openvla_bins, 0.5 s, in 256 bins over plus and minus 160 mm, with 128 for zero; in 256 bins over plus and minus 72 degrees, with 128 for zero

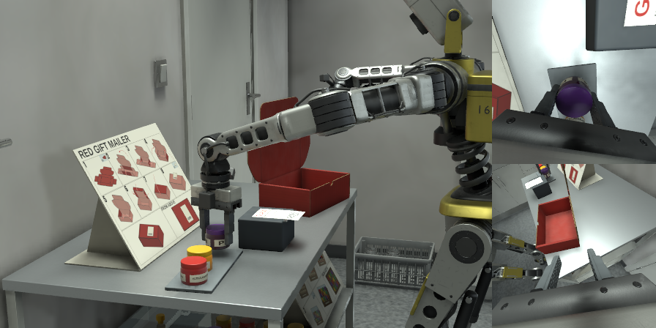R 250 -126 2264, -40 79 -47, -83 -10 55, 50. L -66 168 1602, 2 98 20, 83 10 -55, 54. Base. Camera 1355, -2 -98 -20

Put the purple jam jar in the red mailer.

128 128 128 128 128 128 117 151 62 158 128 128 128 102 128 128 128
